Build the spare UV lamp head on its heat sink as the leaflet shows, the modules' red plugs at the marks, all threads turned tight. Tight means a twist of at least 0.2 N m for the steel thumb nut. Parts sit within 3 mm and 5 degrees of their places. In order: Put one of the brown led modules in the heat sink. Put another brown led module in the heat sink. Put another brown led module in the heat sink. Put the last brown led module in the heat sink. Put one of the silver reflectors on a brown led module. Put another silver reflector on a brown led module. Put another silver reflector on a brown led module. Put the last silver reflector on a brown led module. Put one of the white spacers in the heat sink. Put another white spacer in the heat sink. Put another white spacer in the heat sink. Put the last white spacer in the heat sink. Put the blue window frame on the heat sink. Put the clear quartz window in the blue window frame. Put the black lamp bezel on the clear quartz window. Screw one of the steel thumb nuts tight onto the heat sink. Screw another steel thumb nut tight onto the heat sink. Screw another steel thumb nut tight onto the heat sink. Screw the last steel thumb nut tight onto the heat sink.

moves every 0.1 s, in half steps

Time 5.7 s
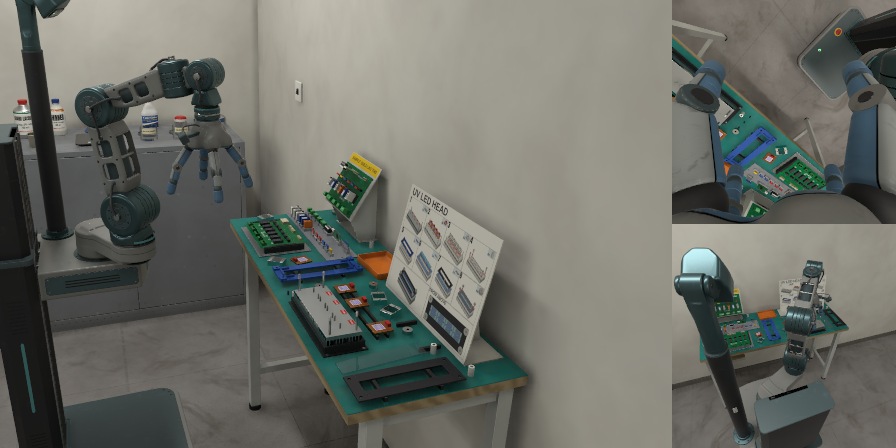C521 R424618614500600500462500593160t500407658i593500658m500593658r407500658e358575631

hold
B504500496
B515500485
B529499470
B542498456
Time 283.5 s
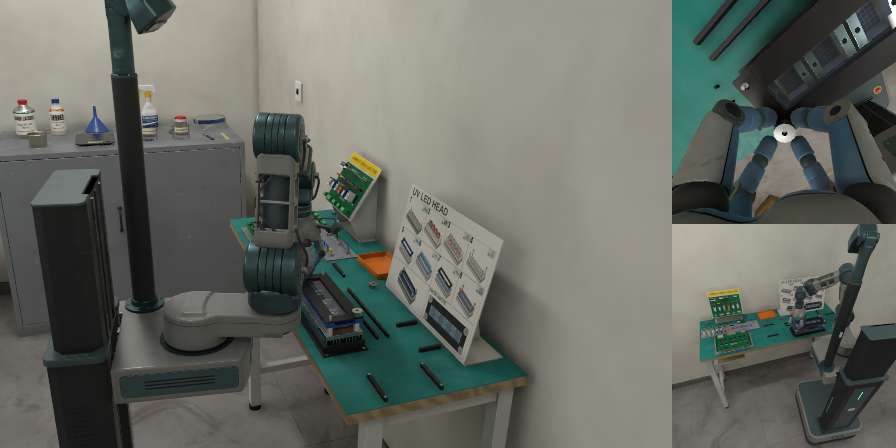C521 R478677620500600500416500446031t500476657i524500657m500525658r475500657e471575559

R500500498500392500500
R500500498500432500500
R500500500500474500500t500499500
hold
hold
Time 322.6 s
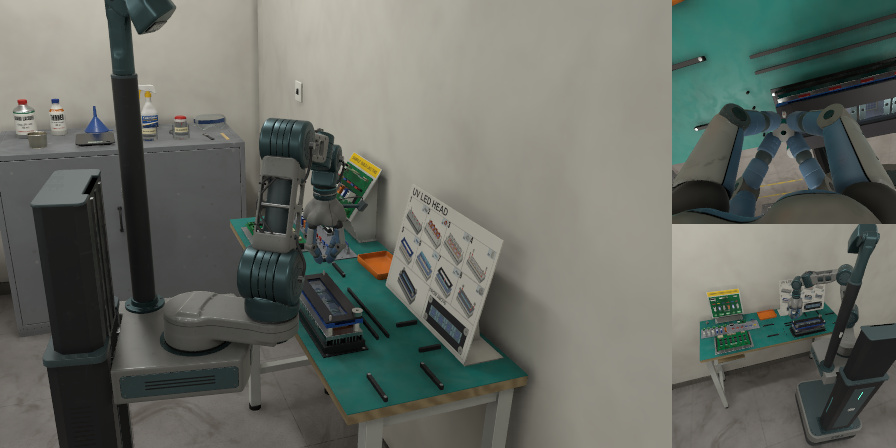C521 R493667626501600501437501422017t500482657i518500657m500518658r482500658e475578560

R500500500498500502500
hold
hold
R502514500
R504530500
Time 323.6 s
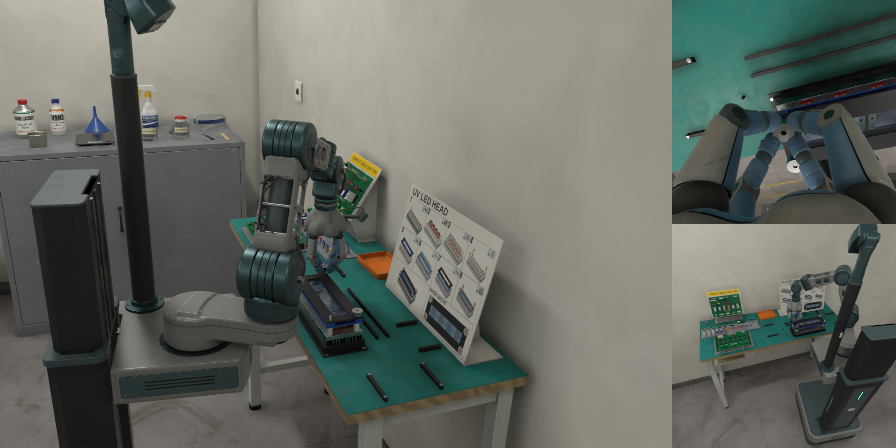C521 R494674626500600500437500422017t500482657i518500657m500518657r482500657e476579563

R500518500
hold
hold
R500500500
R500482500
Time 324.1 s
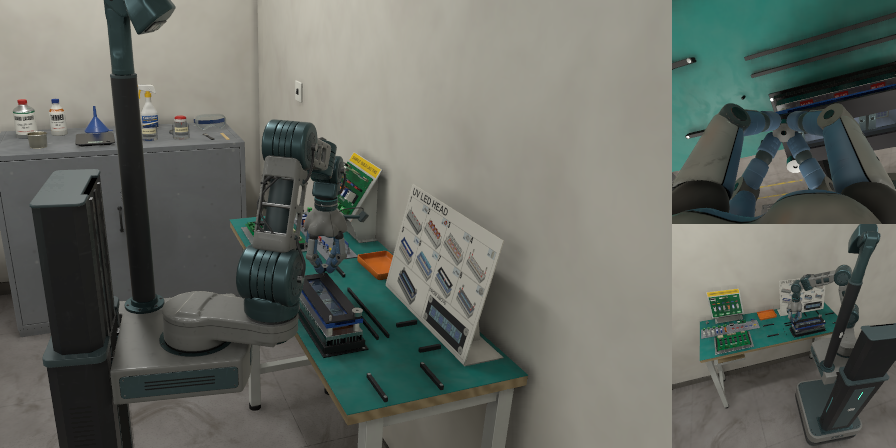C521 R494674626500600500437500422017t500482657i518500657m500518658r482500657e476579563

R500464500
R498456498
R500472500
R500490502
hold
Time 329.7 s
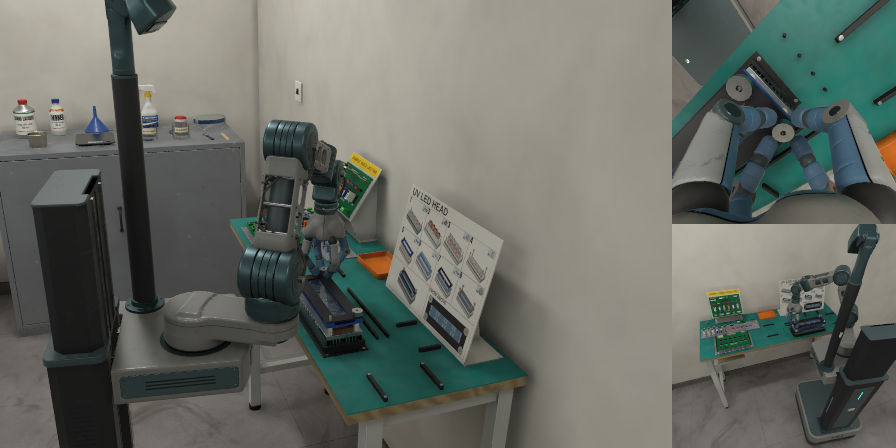C521 R494677626500600500586500551030t500476657i524500657m500525657r476500657e477579564

R500500502500384500500
R500500500500384498500
R500500500500384498500
R500500500500384500500
R500500500500384500500
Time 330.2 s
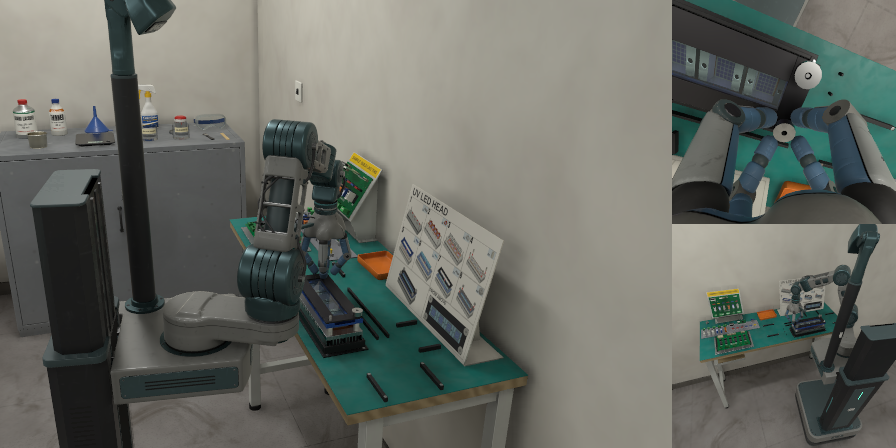C521 R494677626500600500497500600030t500476657i524500657m500525657r476500657e477579564

R500500500500384500500
R500498500500384498500e500506498
R500500500500384498500
R500500498500384498500
R500500500500384500500
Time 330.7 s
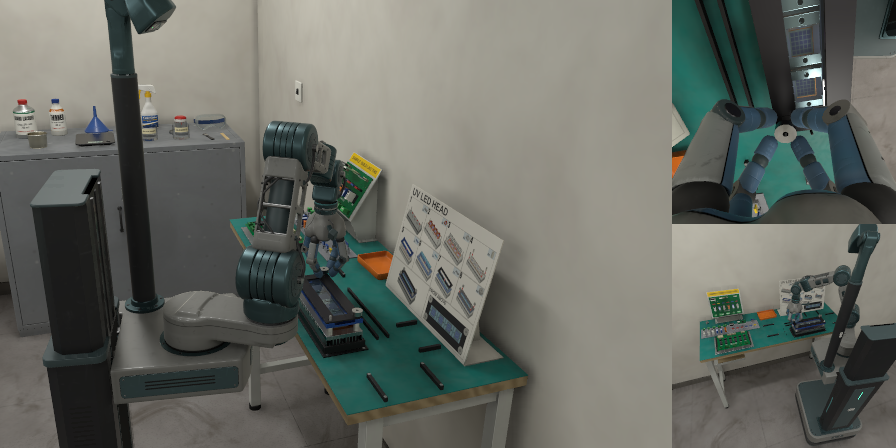C521 R494677626500600500411500546030t500476657i524500657m500525657r476500657e476580563

R500500500500384500500
R500500500500384500500
R500500500500384498500
R500500500500384498500
R498500500500392500500
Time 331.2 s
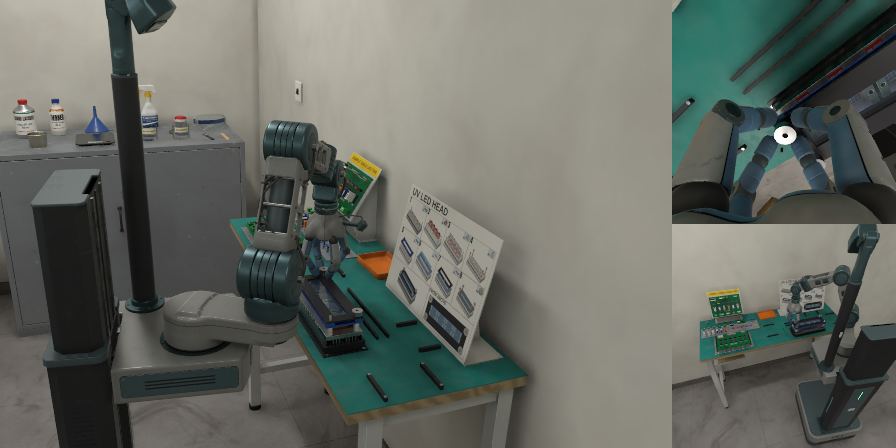C521 R494677626500600500417500445030t500476657i524500657m500525657r476500657e477580564

R500500500500432500500
R500500500500474500500
hold
hold
hold
R500500500500502500500t500504500i496500500m500495500r504500500
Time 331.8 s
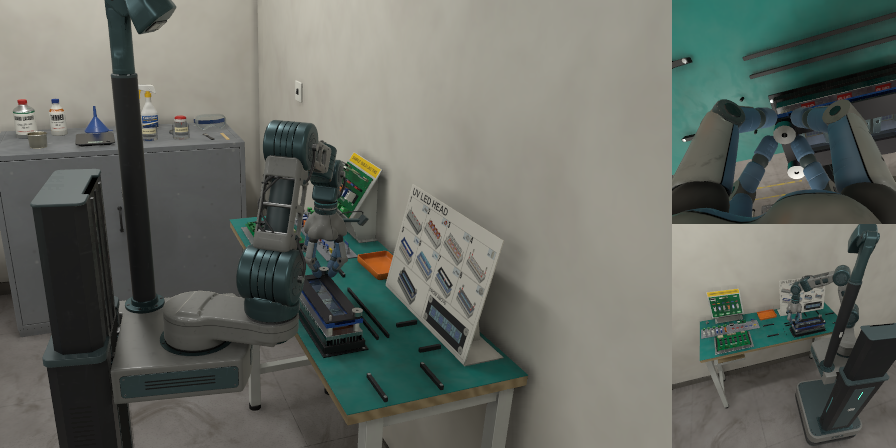C521 R494677626500600500437500422030t500476657i524500657m500525657r476500657e477580564

R500500500500506500500
R500500500500518500500t500504500i496500500m500495500r504500500
R500500498500536500500t500504500i496500500m500499500r504500500
R500500500500568500500t500504500i496500500m500500499r504500500
R500500500500598500500t500499500i498500500m500501500r499500500e500504496
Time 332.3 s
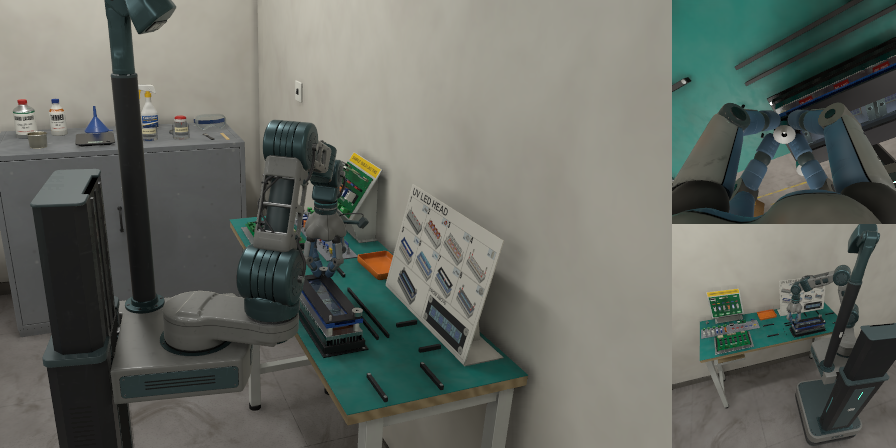C521 R494677626500600500418500443022t500481657i520500658m500522658r480500658e477579564

R498500498500612500500t500506496i489500494m500487494r511500494
R498500498500614500500t500514492i478500487m500475487r522500487
R498500500500612500500t500520489i470500481m500469481r531500481
R500498500500614500500t500518490i472500482m500471482
R500498500500614500500i472500482r529500482
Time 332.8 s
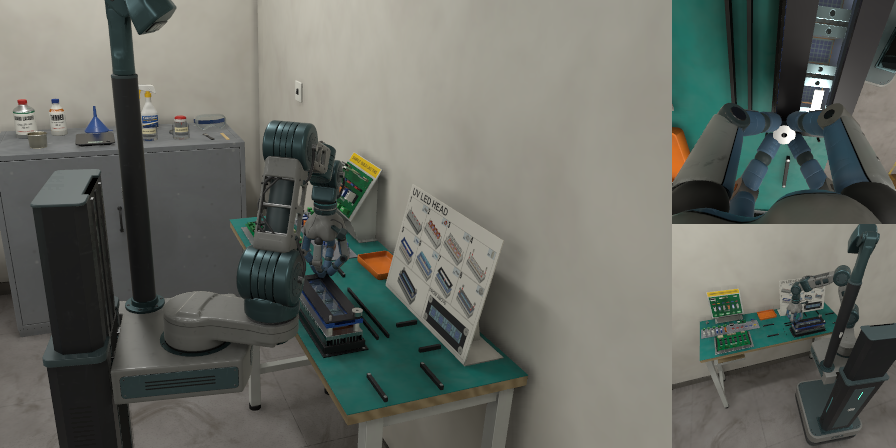C521 R494677626500600500409500541017t500482656i518500657m500519657r481500656e476580564

R500498502500614500500
R500498502500614500500
R500498502500614500500
R500498502502614500500e499504494
R500498502502614500500
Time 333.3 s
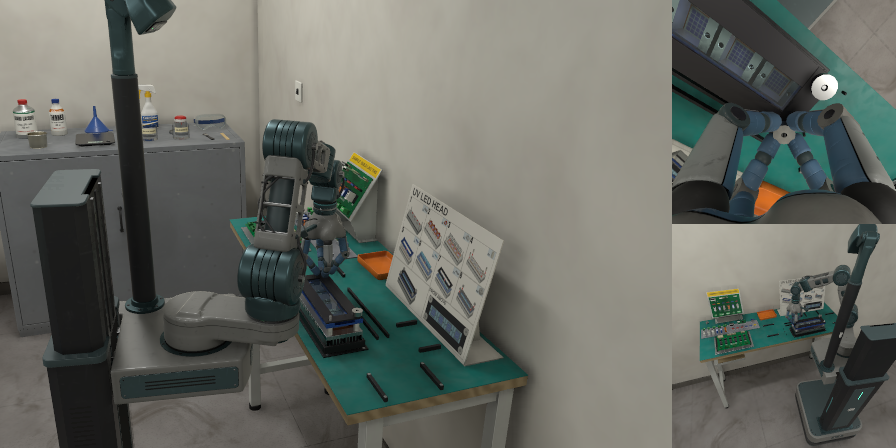C521 R494677626500600500489500599017t500482656i518500657m500519656r481500656e476580564

R502498502502614500500
R502498502500614502500
R502498502500614502500
R502498502500614500500
R502498500500614500500
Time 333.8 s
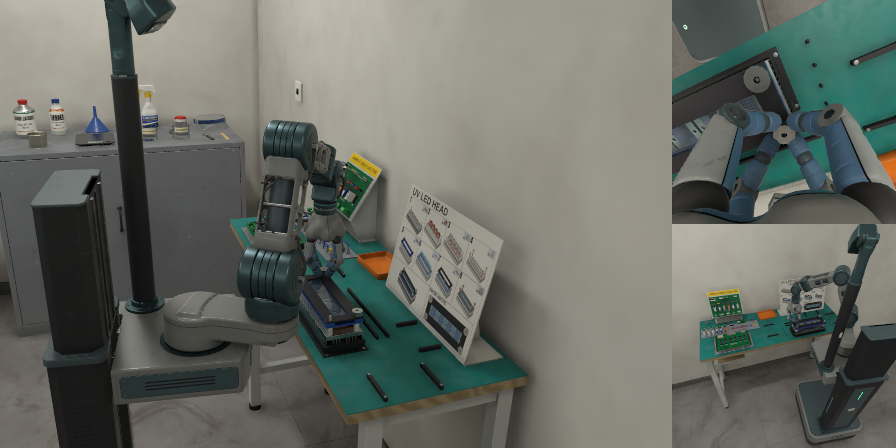C521 R493677626500600499580500560017t500482656i518500657m500519656r481500656e476580564

R502498500502614500500
R502498500502614500500
R502498500500614500500
R502498500500614500500e500502498
R502498500500614500500
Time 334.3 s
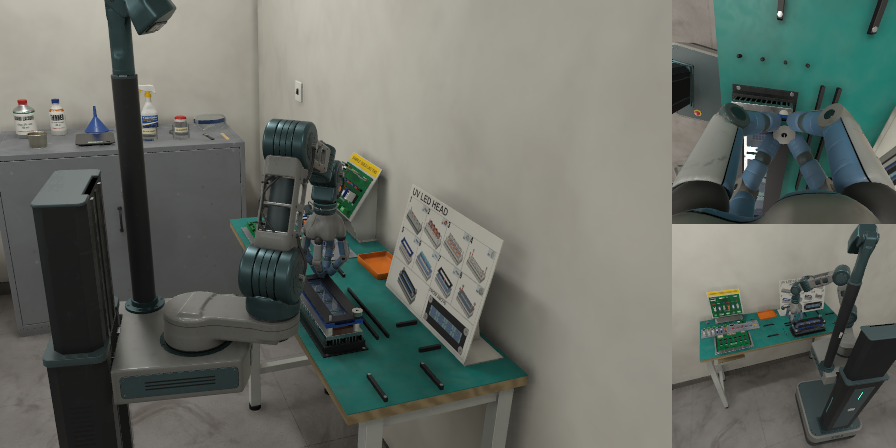C521 R494677626500600500592500462017t500482656i518500656m500519656r481500656e476579564

R502496500502614500500
R502498498500606500500
R502498498500568500500
R500498498500528500500
hold
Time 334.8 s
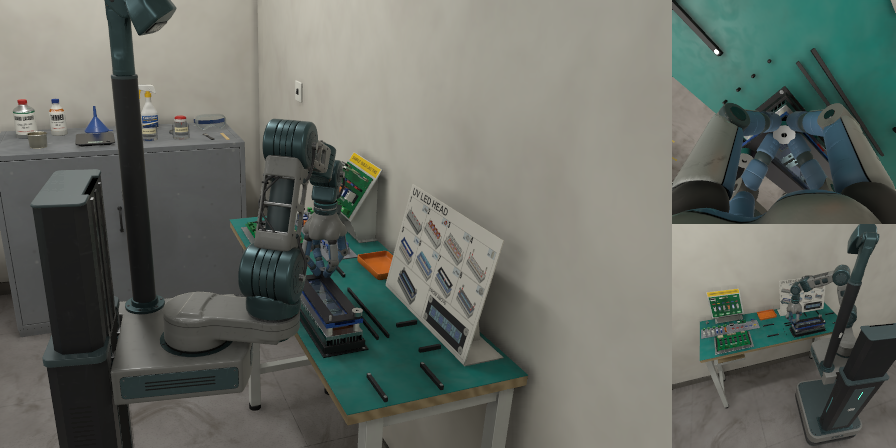C521 R494677626500600500544500410017t500482656i518500657m500519656r481500656e476579564

hold
R500496498500492500500t500513493i478500487m500478488r522500487
R500496498500480500500t500505498i492500497m500492497r508500497
R502498498500444500500t500499500i501500500m500501500r499500500
R502498498500406500500t500497500i503500500m500503500r497500500
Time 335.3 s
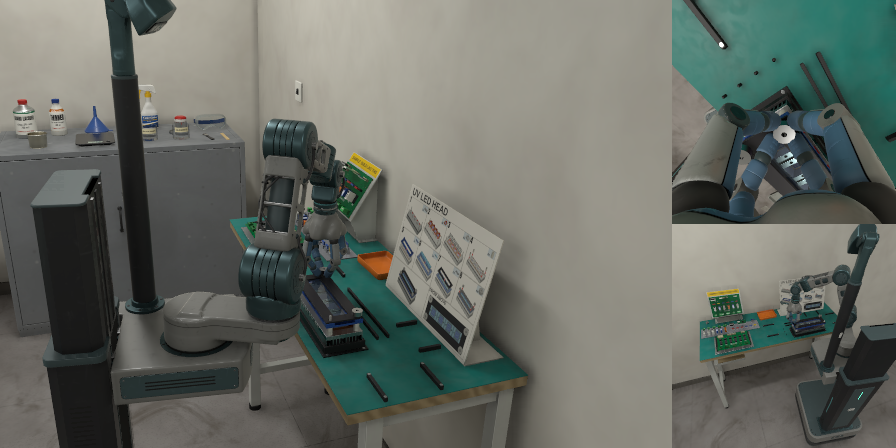C521 R494677626500600500559500420020t500481657i519500657m500520657r480500657e476579564

R500498498500386500500t500497499i503500499m500504499r497500499
R500500500500384500500
R500500500500384500500t500499500m500501500
R500500500500384500500i501500500r499500500
R500500500500384500500i502500501m500500501e501506496
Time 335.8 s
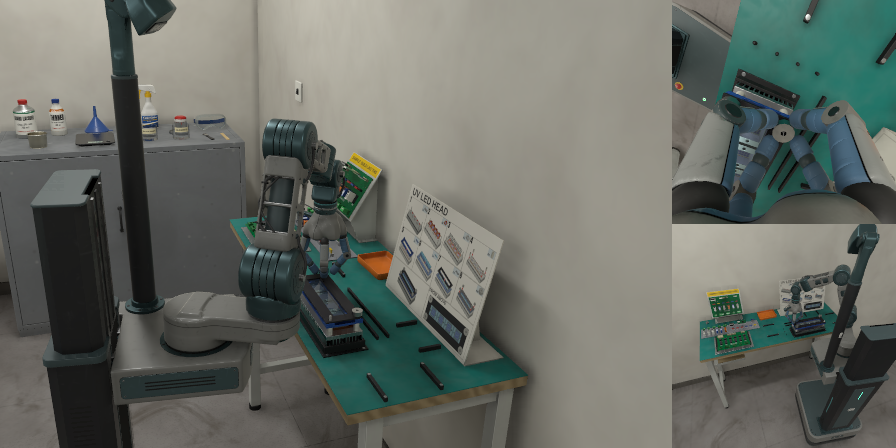C521 R494677626500600500599500511027t500478656i522500656m500523657r477500656e476579564

R500500500500384500500t500498501i503500501m500501501r498500501
R500500498500384500500m500502501
R500500502500384500500
R500500502500384500500t500499500
R500498500500384500500m500501500r499500500
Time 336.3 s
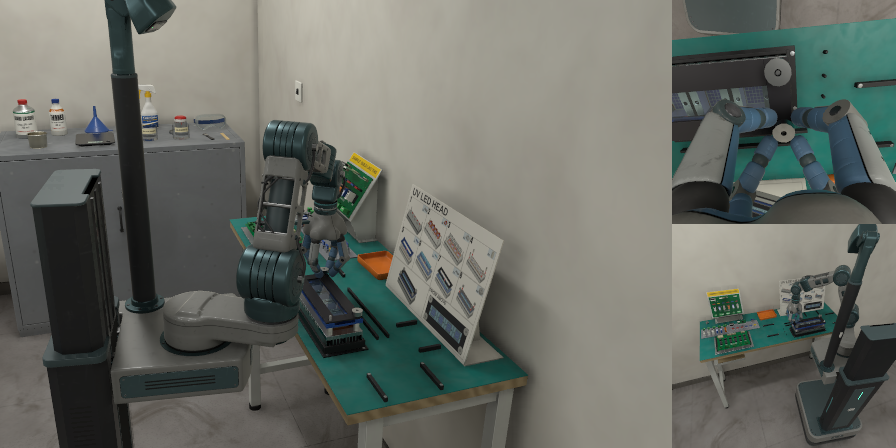C521 R494677626500600500539500592030t500476657i525500657m500525658r476500657e476580564

R500500500500384498500
R500500500500384498500
R498500498500384500500
R500500498498384500500
R500500500500384498500
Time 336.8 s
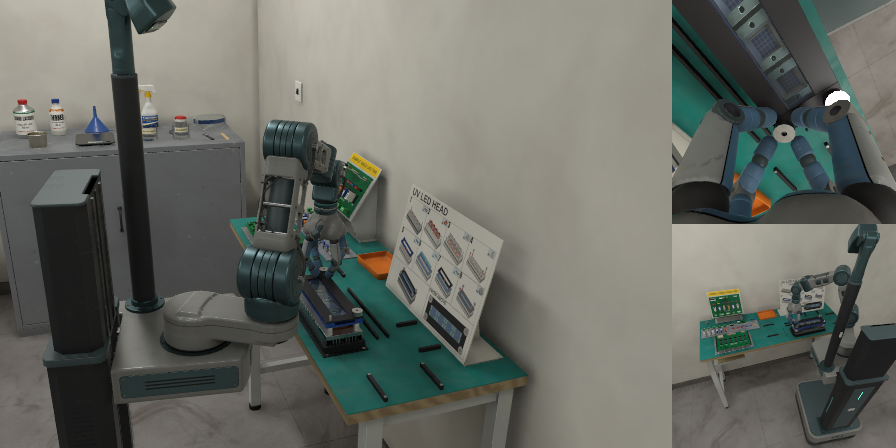C521 R494677626500600500438500579031t500475657i525500657m500525658r475500657e476579564

R500500502500384498500
R500500500500384500500e500504496
R500500500500384500500
R500500500500384500500
R500500500500384498500
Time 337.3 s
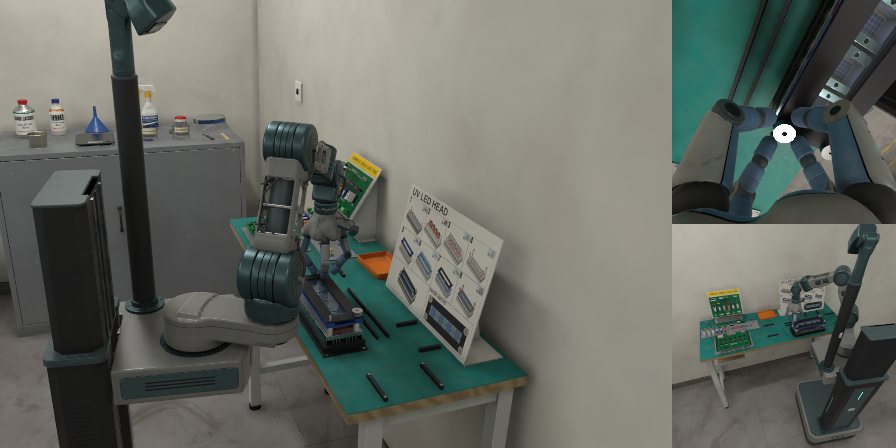C521 R494677626500600500401500484031t500475657i525500657m500525657r475500657e476580564

R500500500500384498500
R500500498500392500500
R500500498500430500500
R500500500
hold
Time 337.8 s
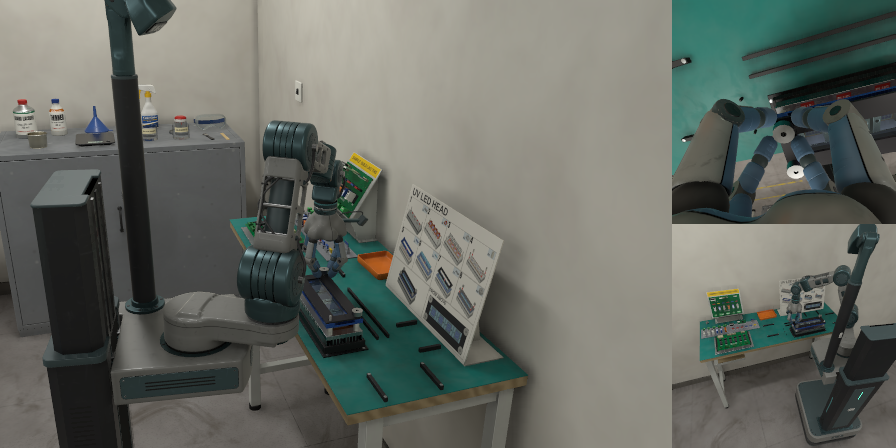C521 R494677626500600500437500422031t500475657i525500657m500525657r475500657e476580564

hold
R500500500500502500500t500501500i498500500m500498500r501500500
R500500500500506500500t500504500i495500500m500495500r504500500
R500500500500518500500
R500500500500536500500t500504500i495500500m500495500r504500500
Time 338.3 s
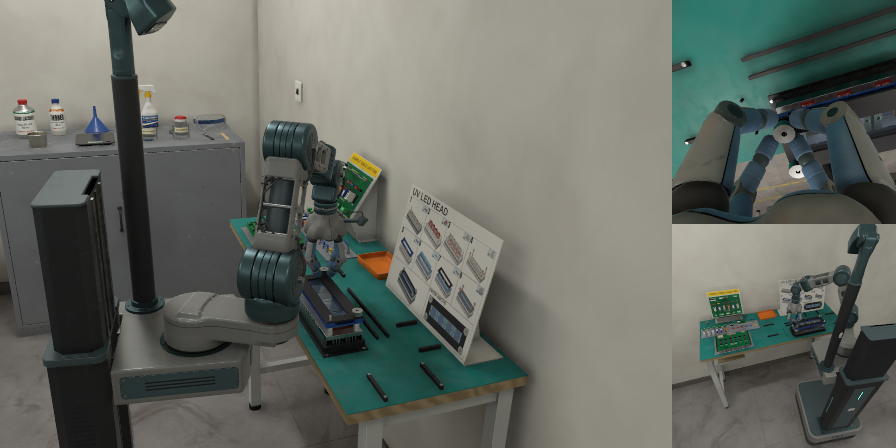C521 R494677626500600500433500426024t500478657i521500657m500522657r478500657e476580564

R500500500500568500500t500504500i495500500m500495500r504500500
R500500500500596500500t500504500i495500500m500499500r504500500
R500500500500610500500t500503499i494500497m500494497r505500498
R500500500500614500500t500510494i483500490m500482490r517500491e502508498
R500500502500614500500t500517489i473500482m500471482r527500483
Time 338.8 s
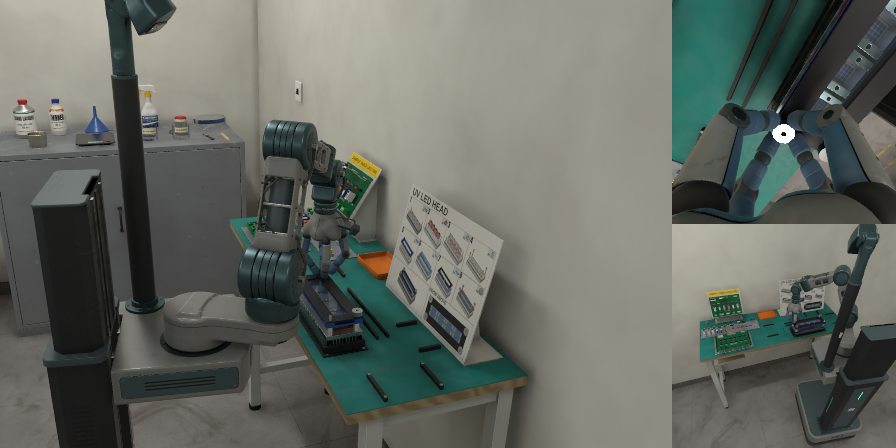C521 R494677626500600499400500500019t500481657i519500657m500519657r480500657e476580563

R500500500502614500500t500518489i470500481m500469481r529500482
R500498502500614500500m500470481
R500498502500614500500
R500498502500614500500
R502498502502614500500t500517491
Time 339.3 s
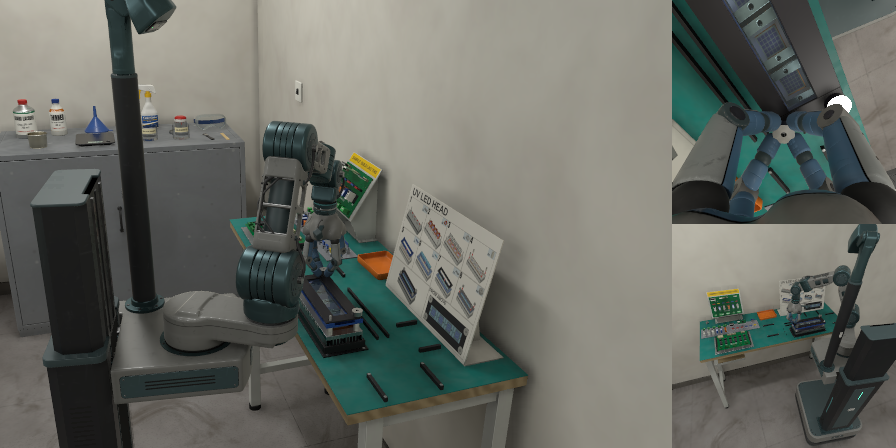C521 R494677626500600499449501586017t500482656i518500657m500518657r481500657e476580564

R502498500502614500500
R502498500500614500500
R502498502500614500500
R502498500500616500500
R502498500502616500500
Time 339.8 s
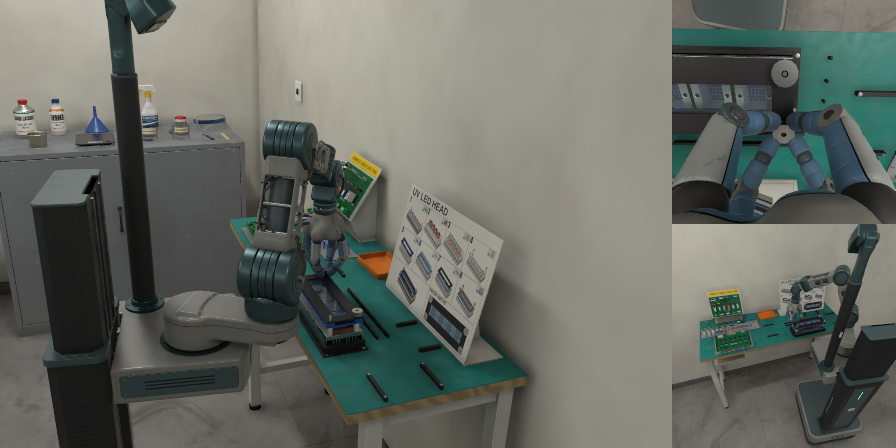C521 R494677626500600500549500587017t500482656i518500657m500518657r481500657e476579564

R502498500500614500500
R502498500500614500500
R502498500500614500500e499502494
R502496500502614500500
R502498500502614500500
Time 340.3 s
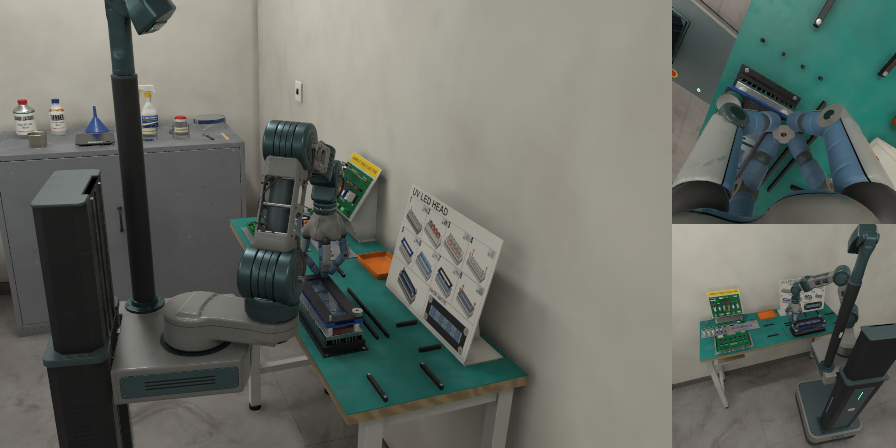C521 R494677626500600500600500502017t500482656i518500657m500518657r481500657e476580564

R502498500500614500500
R500498500500614500500
R500498498502614500500
R500498498502606500500
R500498500500568500500
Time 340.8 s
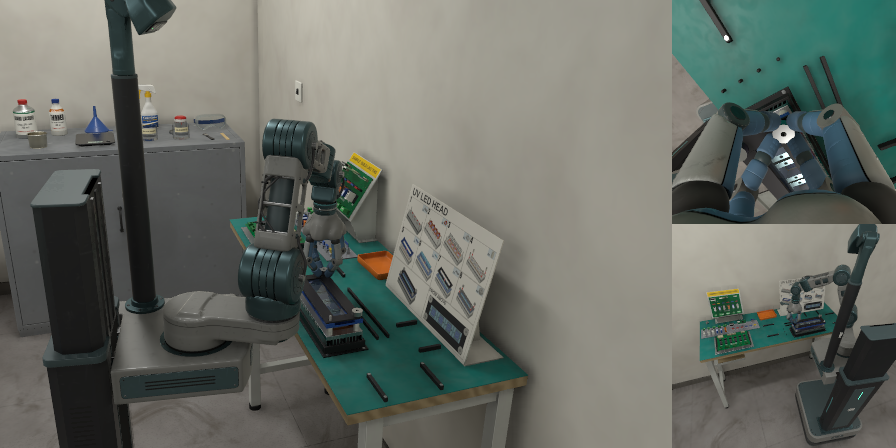C521 R494677626500600500554500416017t500482656i518500657m500518657r481500656e476579564

R500498500500526500500
hold
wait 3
R500496498
hold
hold
